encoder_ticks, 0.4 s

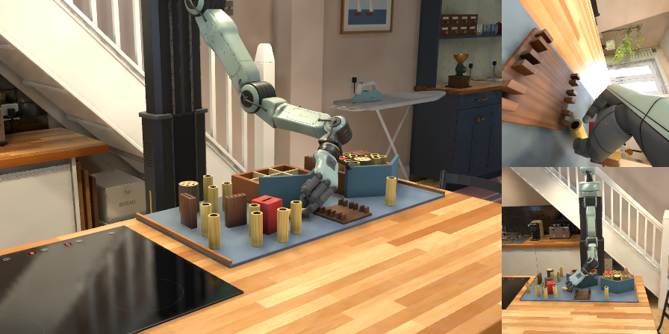R joints 0 33 52 -52 -75 30, 698 -182 972, -37 -53 -77, 82 -57 0, 20, tips 20 28 148, 20 83 150, 8 52 89, -13 48 79. Torso joints 831. Base. Camera 1712 -1405 1494, -69 68 -25, 71 71 0
2052,2428,2637,1454,1195,2389,20,20,28,148,20,83,150,8,52,89,-13,48,79,831,0,0,2048

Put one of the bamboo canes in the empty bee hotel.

2052,2434,2602,1448,1214,2414,22,19,28,148,19,85,150,8,53,90,-13,48,80,831,0,0,2048
